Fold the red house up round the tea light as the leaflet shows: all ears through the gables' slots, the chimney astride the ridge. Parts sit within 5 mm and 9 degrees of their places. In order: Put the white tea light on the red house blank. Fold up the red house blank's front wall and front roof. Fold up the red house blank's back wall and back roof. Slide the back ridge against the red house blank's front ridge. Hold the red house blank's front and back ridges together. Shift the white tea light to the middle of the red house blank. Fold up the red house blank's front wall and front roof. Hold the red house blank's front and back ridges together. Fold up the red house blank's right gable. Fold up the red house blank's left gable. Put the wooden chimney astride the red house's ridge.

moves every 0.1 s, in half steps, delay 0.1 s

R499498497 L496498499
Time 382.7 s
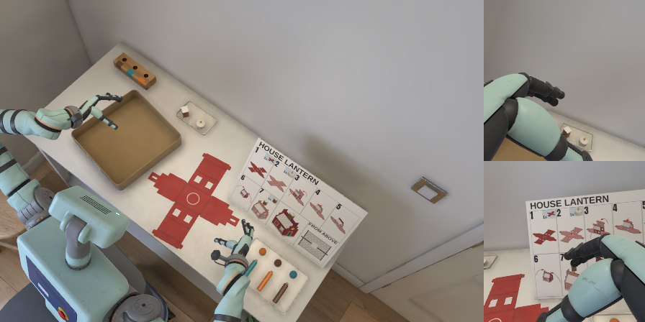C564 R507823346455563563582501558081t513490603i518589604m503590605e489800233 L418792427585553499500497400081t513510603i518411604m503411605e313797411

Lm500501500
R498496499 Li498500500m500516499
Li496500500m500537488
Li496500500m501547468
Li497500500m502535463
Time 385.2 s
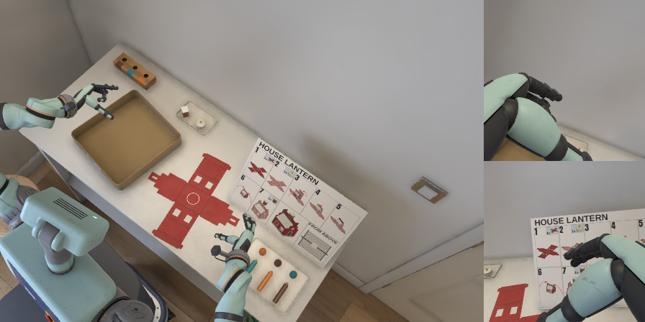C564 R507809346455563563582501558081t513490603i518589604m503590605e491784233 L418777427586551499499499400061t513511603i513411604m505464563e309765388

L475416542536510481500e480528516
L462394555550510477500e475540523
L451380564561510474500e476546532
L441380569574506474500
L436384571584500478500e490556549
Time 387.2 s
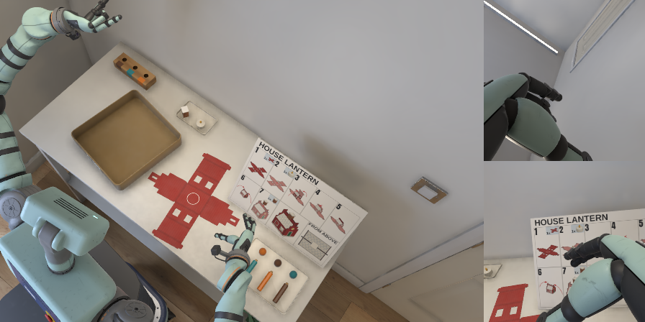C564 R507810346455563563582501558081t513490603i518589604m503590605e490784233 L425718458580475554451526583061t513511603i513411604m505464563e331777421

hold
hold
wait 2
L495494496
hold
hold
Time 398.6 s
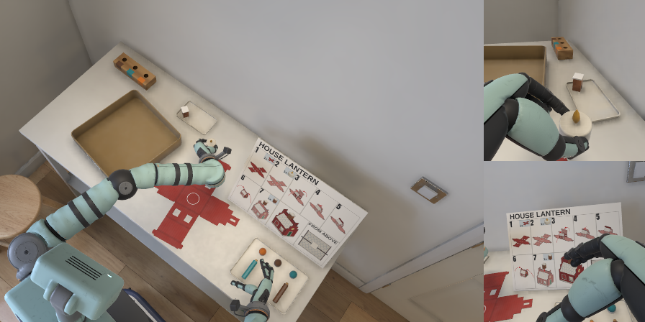C564 R520810313454563563581501558081t513490603i518589604m503590605e503784202 L488858436536569562586500449018t513482604i512441605m505462553e424809377

hold
hold
hold
hold
hold
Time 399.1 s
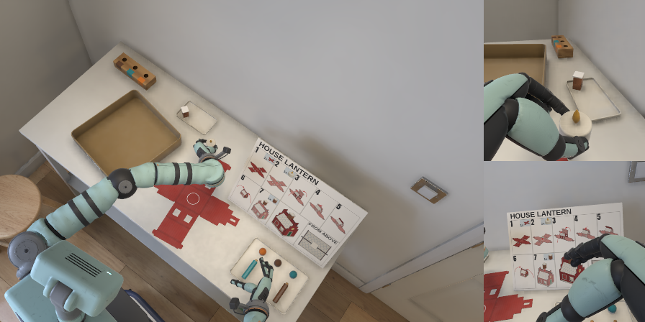C564 R519810314454563563581501559081t513490603i518589604m503590605e503784200 L488858437537570562586500449018t513482604i512441605m505462553e425809376

hold
Lt500486497
hold
hold
L495488496500502500500
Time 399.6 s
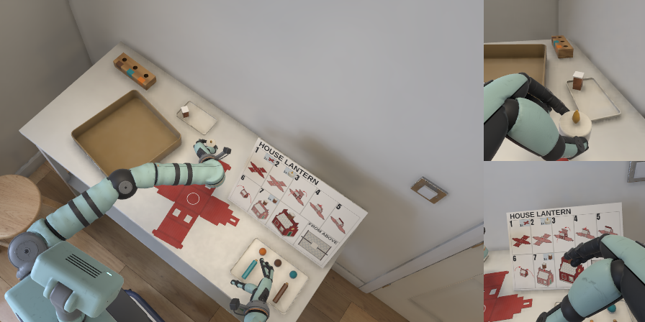C564 R519810314454563563581501559081t513490603i518589604m503590605e503784200 L488858437537570562586500449018t512482604i512441605m505462553e425809376

L494476494500508500500
L491456489500514500500
L486436485500520500500
L485420482500528500500
L484410478498534499500
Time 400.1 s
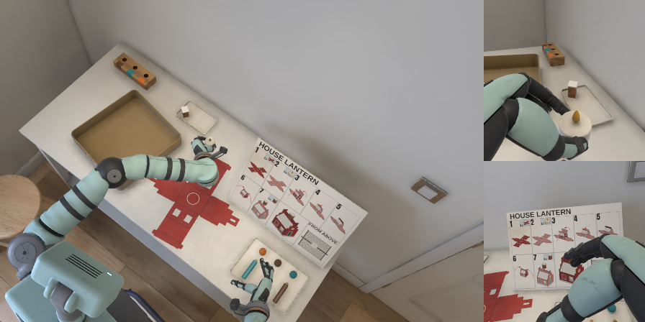C564 R519810314454563563581501559081t513490603i518589604m503590605e503784200 L487847434544569557579501438018t512482604i512441605m505462553e418798380

L483410475498538499500
L483416475500538500500
L483426475500538500500
L483434475500538500500
L485444476498538499500
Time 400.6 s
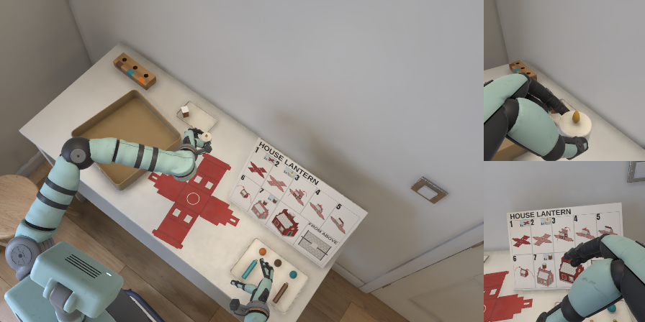C564 R519810314454563563581501559081t513490603i518589604m503590605e503784200 L484826426561569538552501415018t512482604i512441605m505462553e399780386

L484456478498538499500
L484466478500538500500
L484476478500538500500
L485486476498540499500
L485496476498540499500
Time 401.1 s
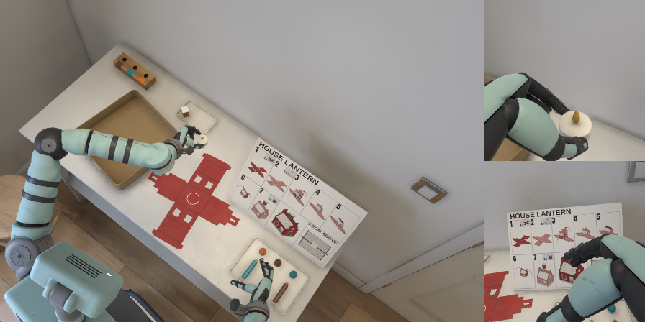C564 R519810314454563563581501559081t513490603i518589604m503590605e503784200 L481817419570570514519500402018t512482604i512441605m505462553e382776390

L484506478501538498500
L484518478501538498500
L487528477500538500500
L487536477498538499500
L487548477498538499500
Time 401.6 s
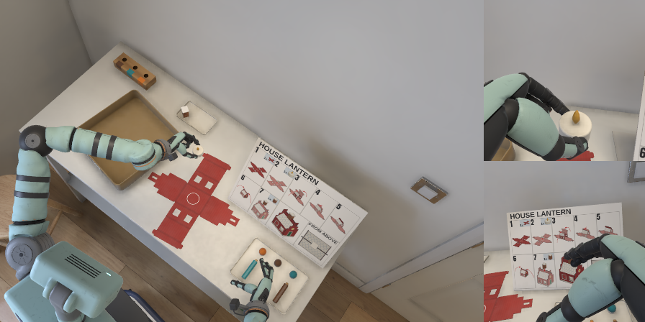C564 R519809314454563563581501559081t513490603i518589604m503590605e503784200 L477822411571570488482501402018t512482604i512441605m505462553e369781394

L487560477500538500500
L487568477500538500500
L487576477498538499500
L487584477498538499500
L489588477500536500500
